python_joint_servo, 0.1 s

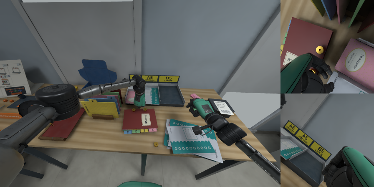R joints -19 51 -1 130 -1 -28 48, 475 -251 998, 62 10 -77, 76 13 63, 0, tips 21 44 80, 17 48 124, 6 44 74, -10 40 66, -22 38 59. L joints 79 15 -91 66 77 -73 -154, 588 20 917, 63 -31 -71, 64 -31 70, 15, tips 15 -32 124, 24 -63 126, 6 -61 125, -10 -40 65, -22 -39 58. Torso joints 337. Base. Head 3 38. Camera 105 4 1403, 76 4 -65, 5 -100 0
right.servo_j([-0.332, 0.882, -0.016, 2.263, -0.022, -0.483, 0.843])
right.gripper.move(0.000)
right.move_thumb(0.021, 0.044, 0.080)
right.move_index(0.017, 0.048, 0.124)
right.move_middle(0.006, 0.044, 0.074)
right.move_ring(-0.010, 0.040, 0.066)
right.move_little(-0.022, 0.038, 0.059)
left.servo_j([1.376, 0.267, -1.596, 1.149, 1.345, -1.278, -2.689])
left.gripper.move(0.015)
left.move_thumb(0.015, -0.032, 0.124)
left.move_index(0.024, -0.063, 0.126)
left.move_middle(0.006, -0.061, 0.125)
left.move_ring(-0.010, -0.040, 0.065)
left.move_little(-0.022, -0.039, 0.058)
torso.move(0.337)
base.move(0.000, 0.000, 0.000)
head.move(0.052, 0.663)

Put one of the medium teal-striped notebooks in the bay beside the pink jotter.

right.move_thumb(0.021, 0.045, 0.080)
right.move_index(0.017, 0.048, 0.125)
right.move_ring(-0.010, 0.040, 0.067)
right.move_little(-0.022, 0.039, 0.060)
left.servo_j([1.378, 0.327, -1.598, 1.219, 1.347, -1.305, -2.680])
left.move_ring(-0.010, -0.040, 0.066)
left.move_little(-0.021, -0.039, 0.059)
head.move(0.055, 0.662)
